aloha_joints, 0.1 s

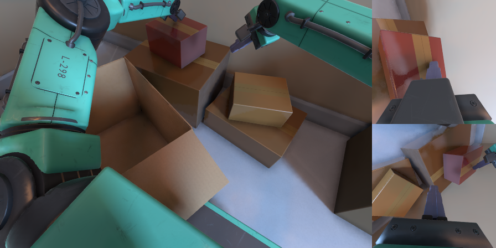R joints 109 1 -98 67 102 -51 97, 594 164 424, 38 52 -77, 36 68 64, 0. L joints -61 142 32 54 110 -28 97, 718 463 398, 74 19 -65, 67 -20 71, 0. Torso joints 78. Head 32 54. Camera 114 39 700, 49 30 -82, 52 -85 0
[-1.068, 2.483, 0.567, 0.942, 1.919, -0.497, 1.700, 0.00, 1.904, 0.023, -1.709, 1.167, 1.776, -0.899, 1.694, 0.00, 0.078, 0.551, 0.950]

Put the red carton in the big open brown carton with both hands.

[-1.077, 2.481, 0.568, 0.942, 1.920, -0.487, 1.703, 0.00, 1.903, 0.021, -1.709, 1.164, 1.777, -0.899, 1.692, 0.00, 0.078, 0.552, 0.950]
